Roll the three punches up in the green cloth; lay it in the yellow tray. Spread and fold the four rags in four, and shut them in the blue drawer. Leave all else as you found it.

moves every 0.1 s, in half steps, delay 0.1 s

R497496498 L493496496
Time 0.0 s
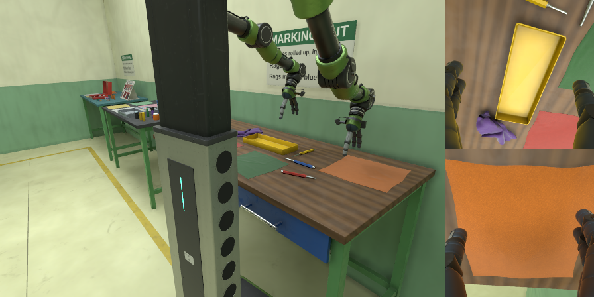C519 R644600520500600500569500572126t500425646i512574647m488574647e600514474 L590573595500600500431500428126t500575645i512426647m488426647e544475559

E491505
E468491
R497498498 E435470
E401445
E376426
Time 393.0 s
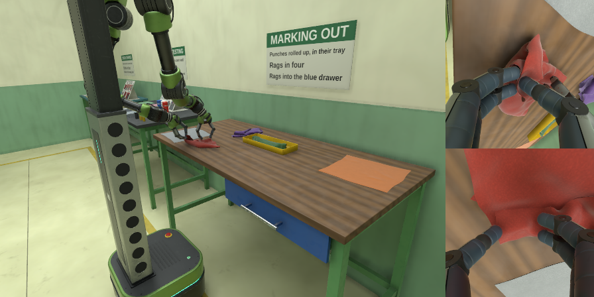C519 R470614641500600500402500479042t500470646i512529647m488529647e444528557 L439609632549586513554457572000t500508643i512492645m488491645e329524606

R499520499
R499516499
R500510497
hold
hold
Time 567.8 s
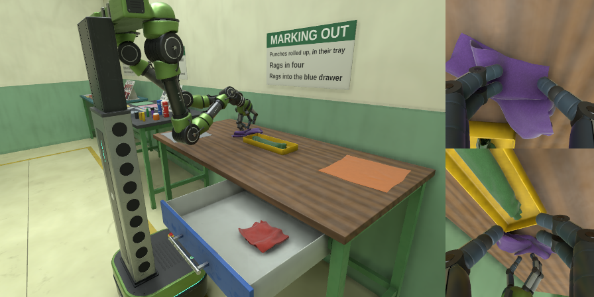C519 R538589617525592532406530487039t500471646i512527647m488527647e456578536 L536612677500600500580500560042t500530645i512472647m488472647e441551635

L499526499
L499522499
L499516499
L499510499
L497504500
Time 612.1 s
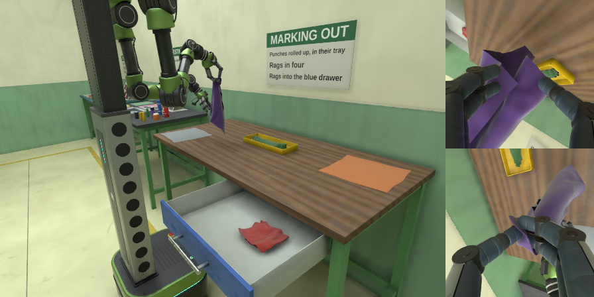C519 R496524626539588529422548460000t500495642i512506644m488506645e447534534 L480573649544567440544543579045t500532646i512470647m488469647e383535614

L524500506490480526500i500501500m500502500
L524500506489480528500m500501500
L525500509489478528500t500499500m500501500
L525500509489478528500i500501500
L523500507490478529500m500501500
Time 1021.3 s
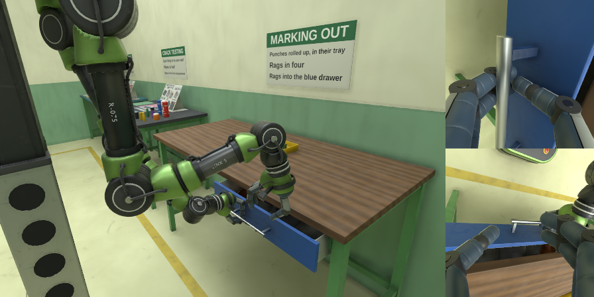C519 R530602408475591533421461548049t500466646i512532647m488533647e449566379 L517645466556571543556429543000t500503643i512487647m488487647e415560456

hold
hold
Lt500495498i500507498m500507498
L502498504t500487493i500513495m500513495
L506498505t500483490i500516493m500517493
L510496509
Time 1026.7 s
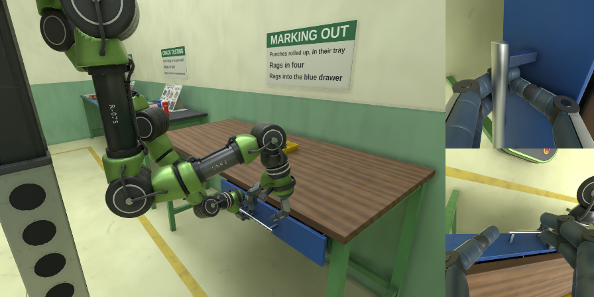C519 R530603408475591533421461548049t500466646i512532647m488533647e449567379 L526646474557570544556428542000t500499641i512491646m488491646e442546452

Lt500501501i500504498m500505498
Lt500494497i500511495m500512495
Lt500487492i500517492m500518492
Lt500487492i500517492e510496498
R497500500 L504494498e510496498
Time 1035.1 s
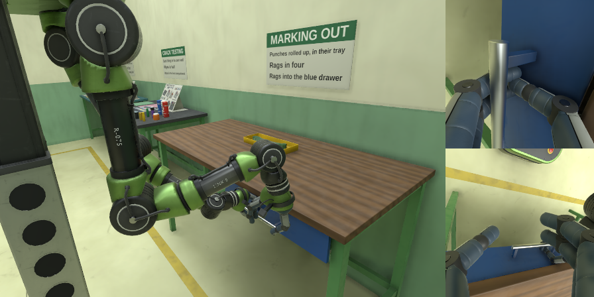C519 R530615408475591533421461548049t500466646i512532647m488533647e449579379 L532647477557569544555428541000t500495640i512493645m488493645e421571460

L496492499497498500500
L493492496
L490490493t500498498i500509496m500510496
L487490491499500501500t500509504i500501500m500501500
L485490489t500516505i500496501m500496501
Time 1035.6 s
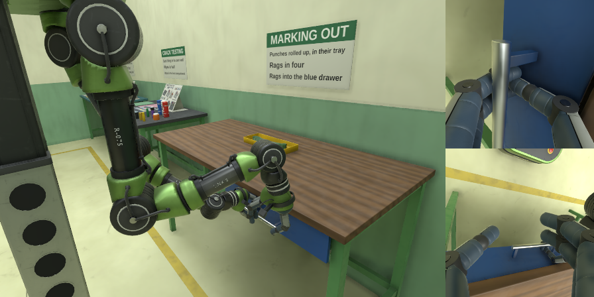C519 R530615408475591532421461548049t500466646i512532647m488533647e449579379 L531646477557569544555428542000t500498640i512493645m488493646e419572460

L487490491t500516505i500494501m500494501
L487490491t500514504i500493501m500493501
L490492493t500512502
L490496493t500511501i500496500m500496500
L490496493t500511501i500496500m500496500
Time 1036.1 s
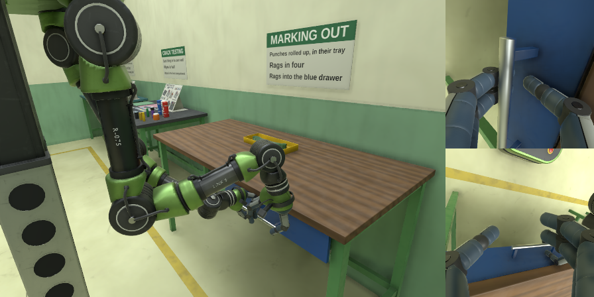C519 R530615408475591533421461548049t500466646i512532647m488533647e449579379 L529645475557570544555428542013t500515645i512485647m488485647e416573460

L488496495t500510501
L488494495t500510501i500496500m500496500
L488494495t500509501
L490490493t500508500i500496500m500496500
L485486492
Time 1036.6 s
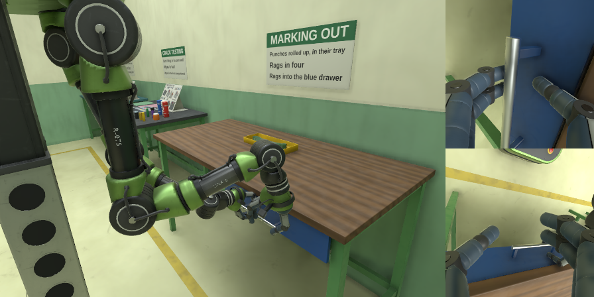C519 R530615408475591533421461548049t500466646i512532647m488533647e449579379 L527644474557570544555428542030t500527646i512480647m488480647e413574460

L481478488i500497500m500497500
L475470483t500499500
L471462479t500499499i500503499m500503499
L469460478t500494498i500507498m500507498
L466460481t500494498m500507498
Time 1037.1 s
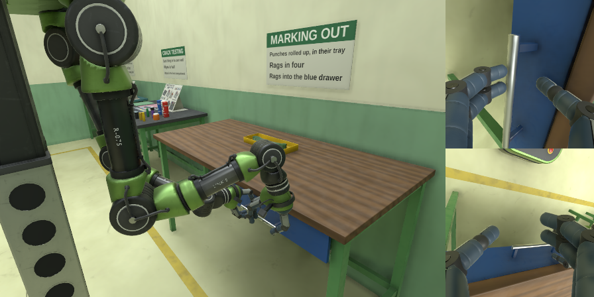C519 R530615408475591533421461548049t500466646i512532647m488533647e449579379 L523638470557570544555428542032t500528645i512479646m488479646e406576461

L461458484499500501500t500496499i500502499m500502499
L453454490497500503500t500503501i500493501m500493501
L440450498495500506500t500507501i500489501m500488501
L429446504495500509500t500505501i500491501m500491501
L423444508493500510500t500508500i500490500m500490500
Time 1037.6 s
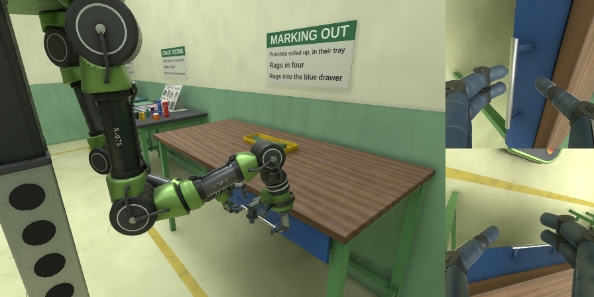C519 R530615408475591533421461548049t500466646i512532647m488533647e449579379 L513630468555572542557431544039t500529645i512473646m488473646e394578464

L420442514493500510500t500504501i500494500m500495500
L418446523491500510500t500508500i500491500m500491500
L415450534491500510500t500504500i500495500m500495500
L410454546493500510500t500507500i500493500m500492500
L407458556493500510500t500504500m500496500
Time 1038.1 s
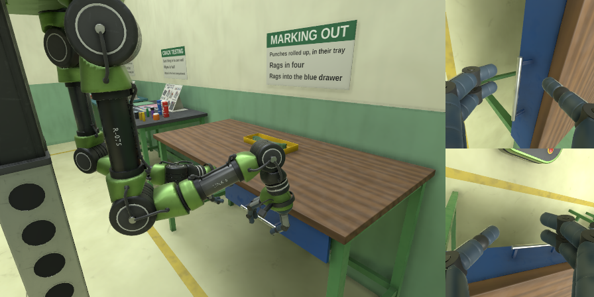C519 R530615408475591533421461548049t500466646i512532647m488533647e449579379 L497620473549578538562438548057t500537645i512464647m488464646e377579470

L404460562493500510500t500507500i500493500m500493500
L404462565492500509500t500504500m500496500
L404462565493500510500t500506500i500494500m500493500
L407462564493500510500m500496500
L411464560495498509500t500505500i500495500m500494500
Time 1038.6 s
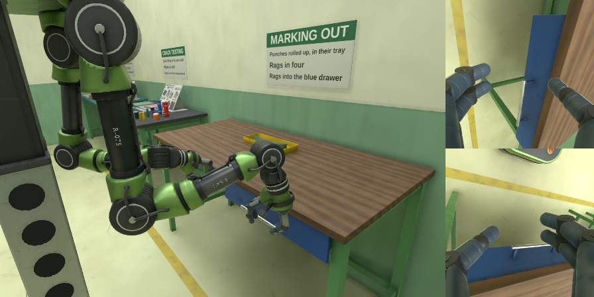C519 R530615408475591533421461548049t500466646i512532647m488533647e449579379 L478612485543584533567445550072t500545645i512456647m488456647e357575472

L425468551495498506500t500504500
L448478534
Lm500499500
hold
hold
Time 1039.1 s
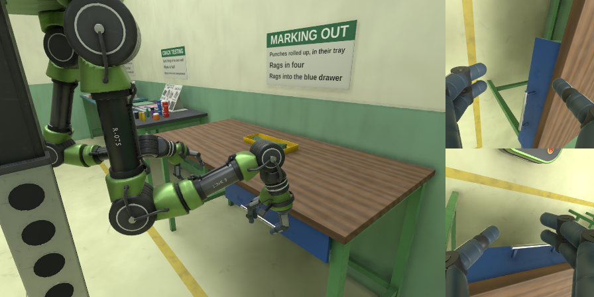C519 R530615408475591533421461548049t500466646i512532647m488533647e449579379 L468608492541586531568448552080t500549645i512453647m488452647e347572469

hold
hold
hold
hold
hold
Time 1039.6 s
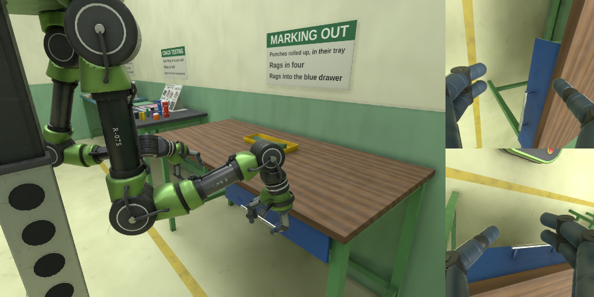C519 R530615408475591532421461548049t500466646i512532647m488533647e449579379 L468608492541586532568448552080t500549645i512453647m488452647e347572469

hold
hold
hold
hold
hold
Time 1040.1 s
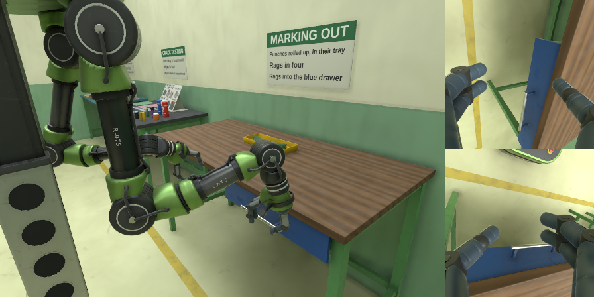C519 R530615408475591532421461548049t500466646i512532647m488533647e449579379 L468608492541586532568448552080t500549645i512453647m488452647e347572469

done
